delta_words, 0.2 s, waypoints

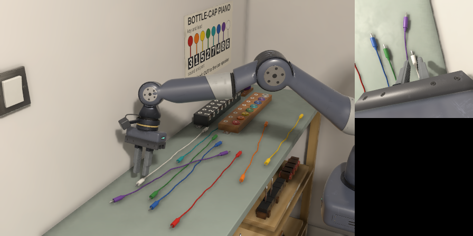R -120 606 1032, -17 94 -29, -87 0 50, 21. Base. Camera 1467, -1 40 92, 100 2 0

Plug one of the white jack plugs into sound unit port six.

R right 0 tipaway 0 B500500500
